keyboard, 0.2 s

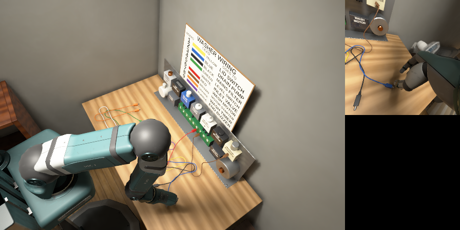R 52 1030 309, 8 97 23, 96 -1 -29, 15, tips 15 26 124, 16 68 125, 6 44 74. Base. Camera 1134, 6 80 59, 100 -7 0

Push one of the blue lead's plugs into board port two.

> f31 w5 k5 q7 j1 x1
